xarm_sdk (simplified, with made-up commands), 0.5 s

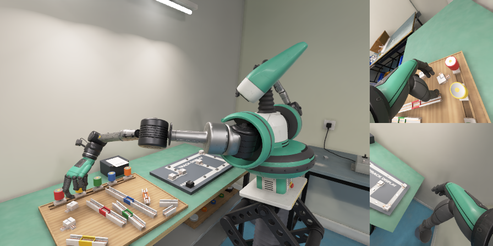R 328 -400 1267, 0 0 -100, 100 0 0, 96, tips 15 -12 123, 21 106 124, 4 106 125, -13 107 122, -28 104 102. L 562 567 899, -1 0 -100, 28 -96 0, 43, tips 15 -18 125, 23 -76 126, 6 -76 126, -10 -40 66, -21 -39 59. Base. Camera -231 833 1351, 64 -74 -21, -75 -66 3
right.set_servo_cartesian([328.1, -399.5, 1266.7, -179.9, -0.2, 90.2])
right.set_gripper_position(850)
right.move_thumb(14.9, -12.0, 123.1)
right.move_index(21.1, 105.6, 124.2)
right.move_middle(3.9, 106.3, 125.3)
right.move_ring(-12.5, 106.7, 121.6)
right.move_little(-28.1, 104.4, 102.2)
left.set_servo_cartesian([561.9, 567.0, 899.1, -179.8, 0.5, 16.1])
left.set_gripper_position(378)
left.move_thumb(14.6, -18.2, 124.7)
left.move_index(23.5, -75.8, 125.7)
left.move_middle(6.2, -75.9, 125.6)
left.move_ring(-9.8, -40.4, 65.7)
left.move_little(-21.3, -38.8, 59.4)
base.move(0.0, 0.0, 0.0)

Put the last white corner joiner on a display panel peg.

right.set_servo_cartesian([328.4, -400.0, 1266.3, -179.9, -0.3, 90.2])
left.set_servo_cartesian([567.4, 584.9, 884.4, -180.0, -0.1, 16.4])
left.set_gripper_position(377)
left.move_thumb(14.7, -18.4, 124.7)
left.move_index(23.5, -75.0, 125.7)
left.move_middle(6.1, -75.1, 125.5)
left.move_ring(-9.9, -40.4, 65.9)
left.move_little(-21.4, -39.7, 58.8)
base.move(0.0, 0.1, 0.0)
